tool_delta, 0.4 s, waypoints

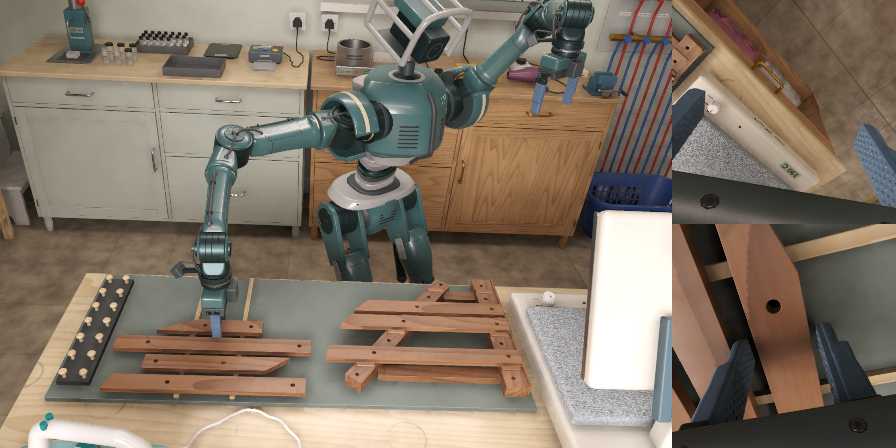R -213 915 969, 0 100 0, -2 0 100, 47. L 545 501 1331, 0 100 0, 81 0 59, 110. Base. Camera 952, 3 55 84, 100 -5 0

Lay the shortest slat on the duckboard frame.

R500500500500501500457 L500500500500501500500 B500500500
